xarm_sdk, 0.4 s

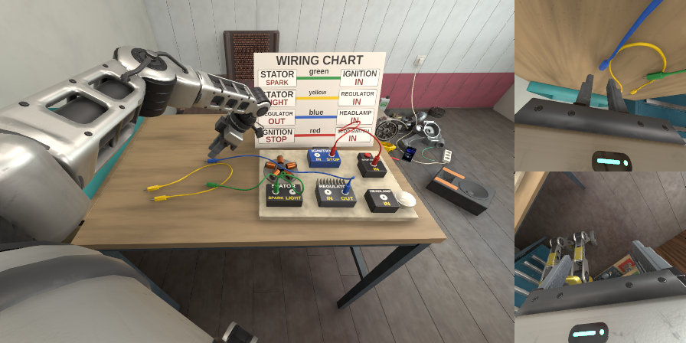R 280 -350 324, 0 0 -100, 0 -100 0, 110. L 486 403 50, -38 55 -74, -83 -56 0, 25. Base. Head 29 46. Camera 111 39 474, 61 33 -72, 48 -88 0
right.set_servo_cartesian([280.0, -350.0, 324.4, -180.0, 0.0, -0.1])
right.set_gripper_position(850)
left.set_servo_cartesian([485.6, 403.2, 49.9, 179.9, 41.8, -56.0])
left.set_gripper_position(196)
base.move(0.0, 0.0, 0.0)
head.move(28.7, 45.8)

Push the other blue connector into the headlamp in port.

right.set_servo_cartesian([279.7, -350.2, 324.3, -180.0, 0.0, -0.1])
left.set_servo_cartesian([484.1, 400.3, 26.6, 179.9, 41.9, -61.8])
base.move(-0.3, 0.0, 0.0)
